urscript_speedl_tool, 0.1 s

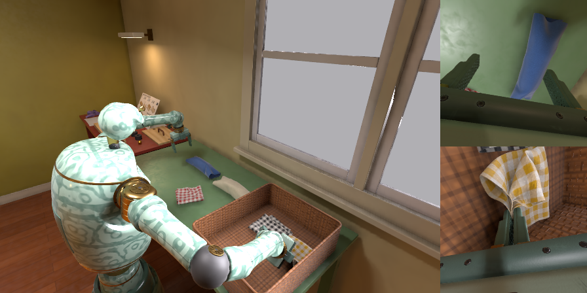R 267 780 649, 52 76 39, 60 -65 46, 3. L -241 653 1367, 11 99 8, 79 -14 60, 103. Base. Camera 819, 0 43 90, 100 0 0

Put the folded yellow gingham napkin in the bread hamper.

speedl(in_tool([-0.002, -0.003, -0.004, 0.00, 0.00, 0.00]), a=5) # right
rq_move(250) # right
speedl(in_tool([0.000, 0.000, 0.000, 0.00, 0.00, 0.00]), a=5) # left
rq_move(17) # left
set_base([0.000, 0.000, 0.00])
